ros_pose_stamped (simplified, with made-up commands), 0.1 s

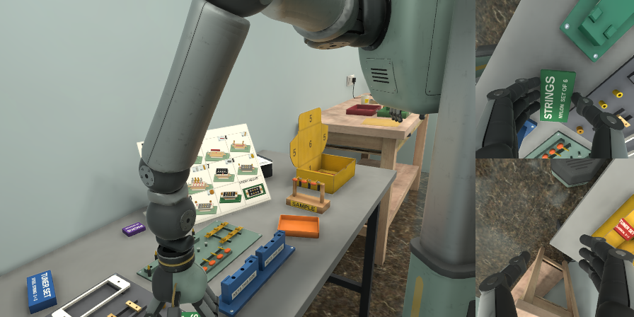R 525 -302 256, 0 0 -100, 8 100 0, 79, tips 0 -49 145, 23 48 147, 0 48 147, -23 48 147. L -114 572 42, 0 -1 -100, 17 99 -1, 49, tips 0 36 145, 23 -31 146, 0 -31 147, -23 -31 147. Base. Camera -596 543 516, 94 -15 -31, -17 -98 -4
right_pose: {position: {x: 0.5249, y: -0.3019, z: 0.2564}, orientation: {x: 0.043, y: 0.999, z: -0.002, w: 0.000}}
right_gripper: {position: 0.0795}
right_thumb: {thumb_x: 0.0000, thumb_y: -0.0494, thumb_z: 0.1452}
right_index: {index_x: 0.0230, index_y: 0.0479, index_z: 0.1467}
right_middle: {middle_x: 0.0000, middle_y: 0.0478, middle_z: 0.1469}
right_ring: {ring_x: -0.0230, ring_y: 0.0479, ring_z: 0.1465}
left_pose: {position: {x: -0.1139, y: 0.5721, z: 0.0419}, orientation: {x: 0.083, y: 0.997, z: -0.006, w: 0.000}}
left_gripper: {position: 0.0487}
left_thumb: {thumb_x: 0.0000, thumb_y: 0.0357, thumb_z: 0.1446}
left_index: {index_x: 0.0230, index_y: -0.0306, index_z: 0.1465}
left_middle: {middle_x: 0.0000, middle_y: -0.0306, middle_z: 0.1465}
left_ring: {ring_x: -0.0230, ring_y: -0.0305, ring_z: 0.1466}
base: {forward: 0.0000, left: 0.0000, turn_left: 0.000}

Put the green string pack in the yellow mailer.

right_pose: {position: {x: 0.5251, y: -0.3021, z: 0.2566}, orientation: {x: 0.043, y: 0.999, z: -0.001, w: 0.000}}
right_gripper: {position: 0.0802}
right_thumb: {thumb_x: 0.0000, thumb_y: -0.0498, thumb_z: 0.1451}
right_index: {index_x: 0.0230, index_y: 0.0483, index_z: 0.1467}
right_middle: {middle_x: 0.0000, middle_y: 0.0481, middle_z: 0.1469}
right_ring: {ring_x: -0.0230, ring_y: 0.0483, ring_z: 0.1465}
left_pose: {position: {x: -0.0990, y: 0.5685, z: 0.0773}, orientation: {x: 0.078, y: 0.997, z: -0.006, w: 0.000}}
left_gripper: {position: 0.0340}
left_thumb: {thumb_x: 0.0000, thumb_y: 0.0265, thumb_z: 0.1431}
left_index: {index_x: 0.0230, index_y: -0.0266, index_z: 0.1458}
left_middle: {middle_x: 0.0000, middle_y: -0.0257, middle_z: 0.1455}
left_ring: {ring_x: -0.0230, ring_y: -0.0260, ring_z: 0.1458}
base: {forward: 0.0000, left: -0.0003, turn_left: 0.000}
